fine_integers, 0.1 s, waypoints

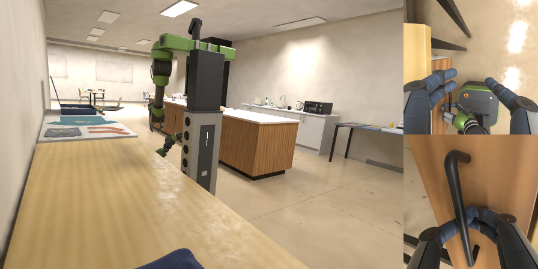R 364 163 689, 11 92 -38, 5 38 92, 0, tips 0 -4 140, 12 -1 141, -12 1 141. L 577 17 883, 15 13 -98, -6 -99 -14, 46, tips 0 32 146, 12 -31 147, -12 -31 147. Base. Camera -1294 899 1309, 78 -59 -21, -59 -80 7
36354,16263,68912,1571,25516,17098,0,0,-440,14028,1151,-81,14062,-1151,62,14119,57719,1674,88284,-29964,1079,-2189,4552,0,3186,14577,1151,-3070,14673,-1151,-3081,14685,0,0,0

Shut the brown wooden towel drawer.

36404,16511,69168,1611,25480,17111,0,0,360,13728,1151,-81,14162,-1152,-38,14119,57678,1765,88303,-29953,1078,-2197,4580,0,3167,14577,1152,-3086,14668,-1151,-3096,14681,29,8,-2
